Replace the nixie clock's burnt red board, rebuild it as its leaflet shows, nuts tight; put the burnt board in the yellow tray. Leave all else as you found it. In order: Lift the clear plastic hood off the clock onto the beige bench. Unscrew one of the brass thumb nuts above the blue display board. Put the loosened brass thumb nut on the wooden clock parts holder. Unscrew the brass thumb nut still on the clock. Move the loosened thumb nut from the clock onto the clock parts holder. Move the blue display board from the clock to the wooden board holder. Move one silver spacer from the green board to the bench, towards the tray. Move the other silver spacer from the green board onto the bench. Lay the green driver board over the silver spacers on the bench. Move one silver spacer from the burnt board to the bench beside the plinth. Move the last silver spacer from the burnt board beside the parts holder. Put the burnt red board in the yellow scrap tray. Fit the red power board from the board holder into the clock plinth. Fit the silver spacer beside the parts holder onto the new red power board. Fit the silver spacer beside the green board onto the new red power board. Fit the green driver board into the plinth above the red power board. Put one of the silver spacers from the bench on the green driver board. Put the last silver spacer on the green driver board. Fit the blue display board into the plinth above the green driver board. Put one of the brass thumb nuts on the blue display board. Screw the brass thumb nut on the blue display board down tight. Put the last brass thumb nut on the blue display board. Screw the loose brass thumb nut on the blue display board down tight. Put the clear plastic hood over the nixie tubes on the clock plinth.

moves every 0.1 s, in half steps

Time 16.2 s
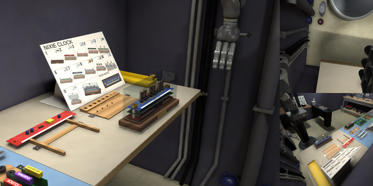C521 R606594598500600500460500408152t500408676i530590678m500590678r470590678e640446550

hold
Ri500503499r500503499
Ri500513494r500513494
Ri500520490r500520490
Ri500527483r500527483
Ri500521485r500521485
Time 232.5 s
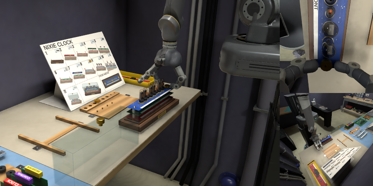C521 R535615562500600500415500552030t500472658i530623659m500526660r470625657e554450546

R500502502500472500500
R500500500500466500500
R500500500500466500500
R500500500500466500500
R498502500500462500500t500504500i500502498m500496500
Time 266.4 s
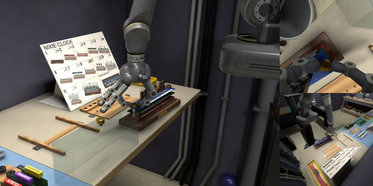C521 R500615507499600500403499474018t500476658i530620661m500518659r470620661e533453512

R500500502500550500500i500492506m500484491r500492506
R500498502500590500500t500512494i500492506m500483491r500492506
R500498502500606500500i500492505r500492506
R500498502498608500500i500492505r500492505
R502498502498606500500i500492505r500492505
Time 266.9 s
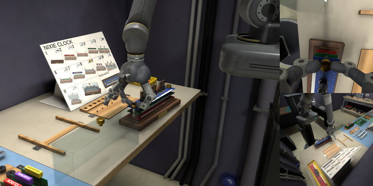C521 R500615508500600500419500558017t500477657i530608670m500518659r470608670e533453505

R502498502500606500500i500492505r500492505
R502500500500606500500t500512494i500492505r500492505
R502500500500600500500t500509496i500495502m500487494r500495502
R502498500500564500500t500503499i500502499m500495498r500501499
R500500500500518500500t500499500i500506497m500500499r500506497
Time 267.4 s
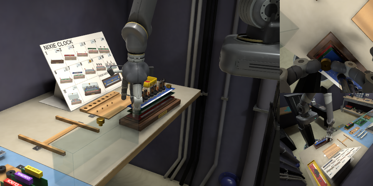C521 R500615508500600500485500599019t500477658i530601673m500519660r470601673e533453497

R500500500500462500500t500498500i500505497m500501500
R500500500500414500500t500497499m500502499
R500500500500394500500t500496500m500503500
R498500500500392500500t500496500i500510494m500505500r500509494
R498500498500394500500i500514491r500511492
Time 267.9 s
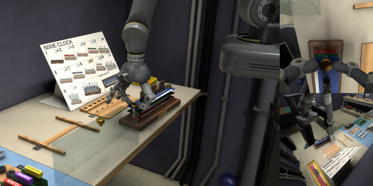C521 R500615508500600500415500553028t500472658i530610668m500524660r470611668e533453504

R500500498500394500500t500506500i500518487m500496500r500517487
R500500500500394500500m500492500
R500500500500402500500m500494500
R500500500500436500500t500499500m500501500
R498500502500472500500t500504498i500499501m500494497r500499500
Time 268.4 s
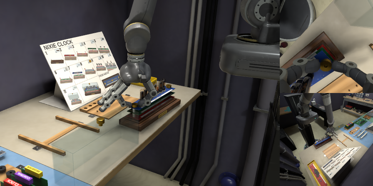C521 R500615507500600500403500474022t500475658i530625657m500520660r470623659e533453511

R498500500500494500500t500508496i500495504m500487493r500496503
R500500500500512500500t500510495i500492507m500485492r500493506
R500500502500550500500t500509496i500493506m500488494r500493505
R500498502500588500500t500505497i500492506m500494497r500494504
R500498502500606500500i500491506m500493496r500495503
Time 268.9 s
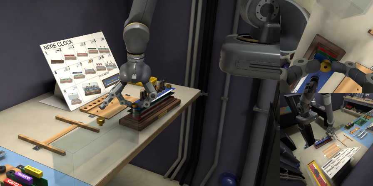C521 R499615507500600500402500519018t500477657i530614666m500519659r470611668e533453508

R501500506500610500500t500506497i500493505m500490495r500493505
R502500504500608500500t500507497i500492505m500488494r500492505
R500500500500608500500t500508496i500492505m500487493r500495503e499500476
R500500500500608500500i500494503m500488494r500499500
R502500500500600500500t500506497m500490495r500501500
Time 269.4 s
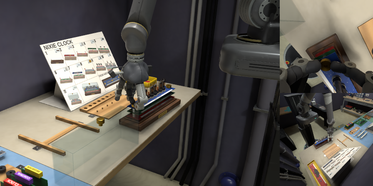C521 R500615508500600500467500595017t500477657i530603673m500518658r470604672e533453501

R502500500500564502500t500501499i500502499m500497499
R502502500500526500500t500498501i500504498m500501501
Rt500497500m500502500
Rt500496500m500503500
Rt500496500m500504500
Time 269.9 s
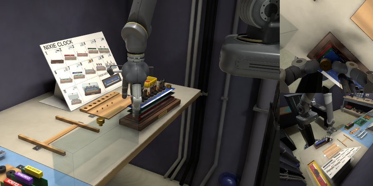C521 R500615508500600500488500599024t500474657i530606671m500522659r470604673e533453498

hold
R500494500i500505497m500504500r500504497
R500470500t500498501i500511492r500507495
R498446496500498500500t500499501i500512491m500503501r500514489
R489440471500488500500i500511491r500515488
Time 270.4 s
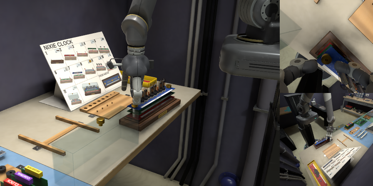C521 R499607507500600500486500599032t500471657i530617664m500526660r470614666e538449496

R478448443500478500500i500509493r500512490
R468468426500470500500i500506495r500508494
R465484418500466500500
R463490415500464500500
R465492414500464500500i500503497
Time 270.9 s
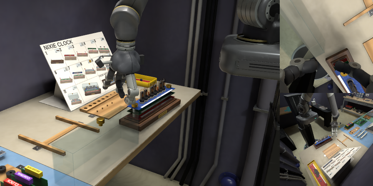C521 R490600485500600500456500590033t500471658i530621660m500527660r470625657e543446486

R465492414500464500500
R465490416500464500500
R465490416500466500500
R465490416500466500500
R465492416500464500500
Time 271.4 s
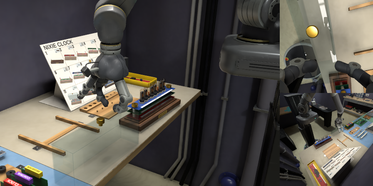C521 R481597461500600501428500569033t500471658i530622660m500527660r470624657e541450476

R467490418498466500500
R473492433498474500500
R481494452500480502500
R491498477
R497498494
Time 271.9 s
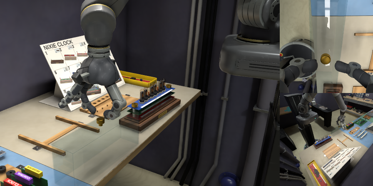C521 R475596447500600501416499554033t500471658i530622660m500527660r470624657e539455470

R500498502498500500500
hold
R500500500
R500504498
R502516500
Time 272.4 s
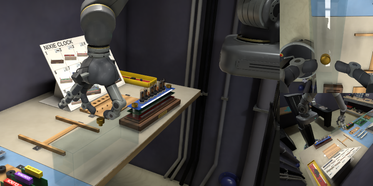C521 R475596447500600500416500554033t500471658i530622660m500527660r470624657e538455471

R502528502
R502530502
R500524500
R502512500
hold
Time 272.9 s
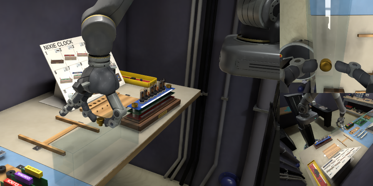C521 R475602448500600500416500554033t500471658i530622660m500527660r470624657e535458470

hold
Rt500504500i500503497m500496500
Rt500508500m500492500
Rt500502499i500502498m500496498
Rt500501500i500504497m500497500
Rt500497500m500495500
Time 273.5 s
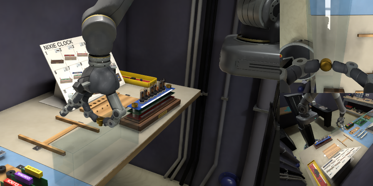C521 R475602448500600500416500554023t500475657i530621660m500521659r470624657e536458470

Rm500496501
Rt500499500m500499500
R500500500t500504498i500498502m500496497r500499501
Rt500508497i500493506m500491494r500495504
Rt500509496m500487493r500491507
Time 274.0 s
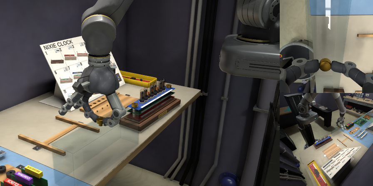C521 R475602448500600500416500554019t500476657i530622659m500518659r470623659e535458470

Rt500506498i500492506m500490496r500492506
Rt500507498i500492506m500489495r500492506
Ri500492506m500488495r500492505
Rt500508497i500492505r500492505
Ri500492505m500487494r500492505
